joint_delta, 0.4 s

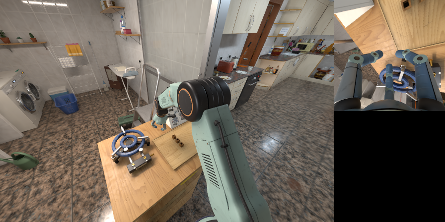R joints 2 31 91 1 35 -139, 606 -16 145, 28 0 -96, -70 69 -21, 35, tips 0 -25 146, 22 12 147, -22 13 147. Torso joints 305. Base. Camera 50 174 713, 74 -33 -59, -41 -91 0

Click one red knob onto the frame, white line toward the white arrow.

R597472544503542522499t500500500i500500499m499501500 B500500500
